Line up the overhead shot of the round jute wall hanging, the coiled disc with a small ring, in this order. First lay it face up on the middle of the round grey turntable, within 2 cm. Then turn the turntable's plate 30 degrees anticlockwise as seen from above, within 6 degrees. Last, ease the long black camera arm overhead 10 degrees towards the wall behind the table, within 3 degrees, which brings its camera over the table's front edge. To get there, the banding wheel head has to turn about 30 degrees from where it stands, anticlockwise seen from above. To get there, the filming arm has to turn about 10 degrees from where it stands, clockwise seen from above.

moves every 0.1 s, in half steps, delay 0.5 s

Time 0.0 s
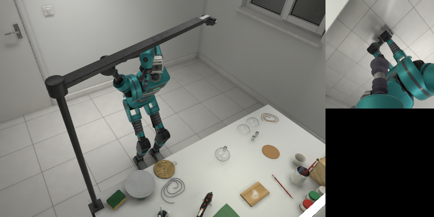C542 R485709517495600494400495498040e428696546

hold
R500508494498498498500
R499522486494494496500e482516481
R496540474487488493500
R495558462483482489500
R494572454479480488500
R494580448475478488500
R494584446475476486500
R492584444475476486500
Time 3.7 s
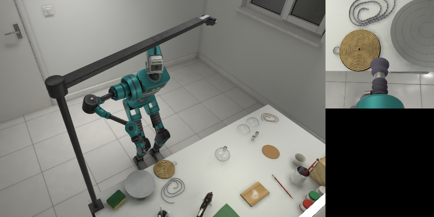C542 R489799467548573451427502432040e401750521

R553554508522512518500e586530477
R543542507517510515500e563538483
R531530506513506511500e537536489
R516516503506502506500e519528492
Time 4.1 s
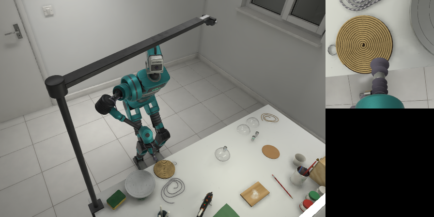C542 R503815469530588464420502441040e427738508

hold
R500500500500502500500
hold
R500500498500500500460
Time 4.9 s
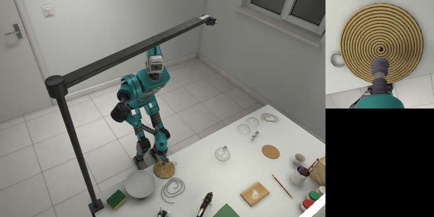C542 R515827470513597478414500449040e449747502

R504530494510500505500e522522498
R504526498506500504500e518518499
R502522498502500502500
R500522500
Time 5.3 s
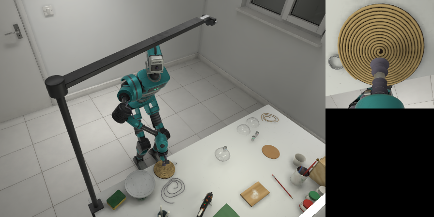C542 R515829470511598481414500449000e451748502

R500512498
R498510500
R498500500
R498486500
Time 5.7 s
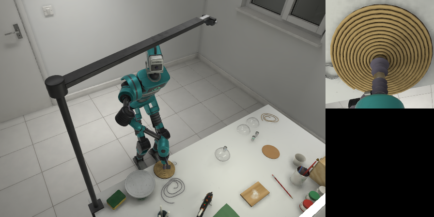C542 R516836469507599488414500449000e455753501

R498460498
R498434498
R491428491
R478434482
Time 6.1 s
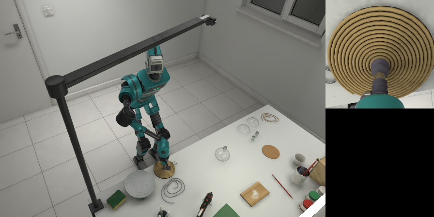C542 R516837468507599488414500449000e456755501

R476450478
R480468479
R489484487
R494496494
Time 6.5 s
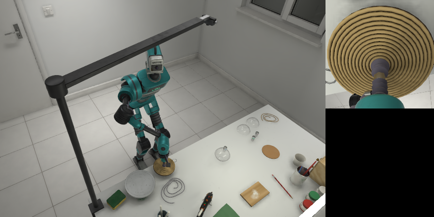C542 R516826468508599488414500449000e453750501

hold
R500500500
hold
R494500494500502500500
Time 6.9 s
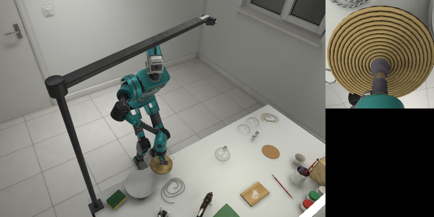C542 R511817464508599488414500449000e449745502

R483500483500506500500
R467500468500510500500
R452498456500516500500
R441498444498520500500
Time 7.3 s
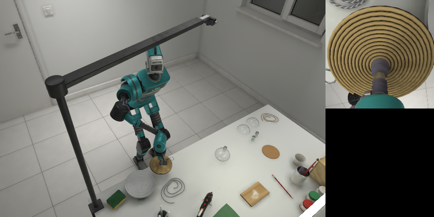C542 R510817463507599488414500449000e448745502

R433498437498522500500
R429498433500524500500
R426498432500524500500
R433502437498522500500
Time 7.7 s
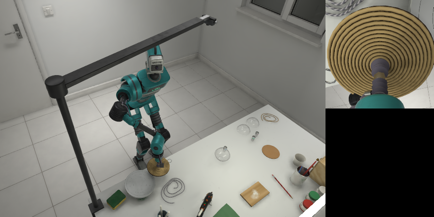C542 R505817458507599488411500454000e446745502

R439510445498520500500
R459520461498514502500
R482528481
R498528496
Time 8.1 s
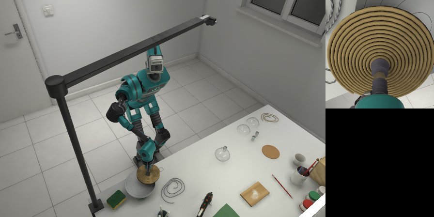C542 R490816445505599487404501470000e442748502

R500522500500500500500
R500514500
hold
hold
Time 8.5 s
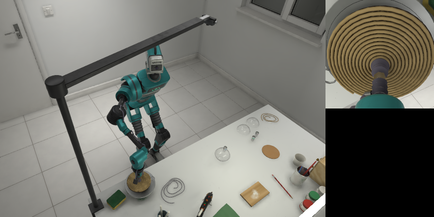C542 R478819434502599486402500483000e443752502

R500504500500500500530
hold
hold
hold
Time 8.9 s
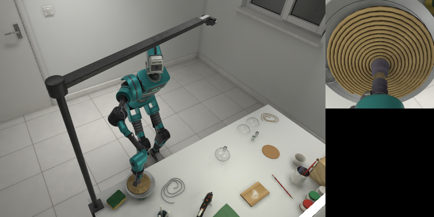C542 R478823434502599486402500483000e444755501

hold
hold
R500498500
R500484502498500500500
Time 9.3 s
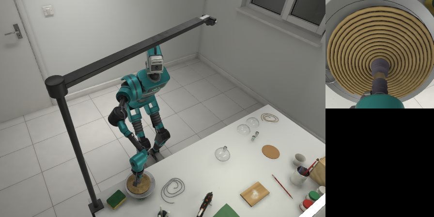C542 R478823434502599487402500483040e444755501

R500468506494502498500
R502462520484504499500
R503466534474508498500
R503478542470510496500e431476519
